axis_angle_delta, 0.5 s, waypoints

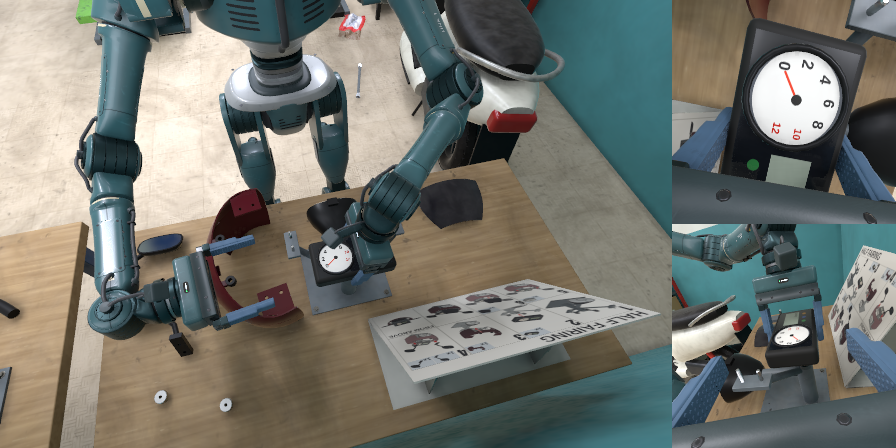R 530 -151 269, -9 99 -11, 100 9 0, 110. L 522 22 186, -2 -26 -96, -100 6 0, 85. Base. Camera 749 -84 786, -45 15 -88, 29 96 1

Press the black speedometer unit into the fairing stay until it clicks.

right position: 0.3 -0.1 -0.1; rotation: 0.12 0.99 -0.02 0.2
left position: -0.1 0.0 0.4; rotation: 0.02 1.00 0.00 0.6; gripper: 7.5
base: 0.0 0.0 0.0
